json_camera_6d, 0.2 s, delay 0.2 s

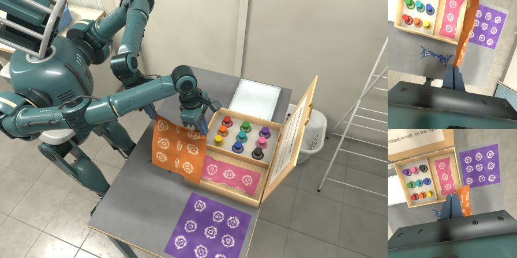R 33 4 939, 28 66 69, -38 74 -56, 2. L -137 -48 986, 30 66 69, -37 75 -55, 2. Base. Camera 1091, -5 -61 -79
{"right": {"position": [0.033, 0.004, 0.939], "rotation": [0.881, 0.103, -0.462, -0.378, 0.740, -0.556], "gripper": 0.002}, "left": {"position": [-0.137, -0.048, 0.986], "rotation": [0.878, 0.087, -0.471, -0.370, 0.747, -0.552], "gripper": 0.002}, "base": [0.000, 0.000, 0.000]}

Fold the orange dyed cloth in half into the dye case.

{"right": {"position": [0.033, 0.004, 0.940], "rotation": [0.882, 0.103, -0.461, -0.377, 0.740, -0.557], "gripper": 0.000}, "left": {"position": [-0.136, -0.048, 0.986], "rotation": [0.878, 0.087, -0.471, -0.370, 0.747, -0.553], "gripper": 0.000}, "base": [0.068, 0.062, 0.003]}
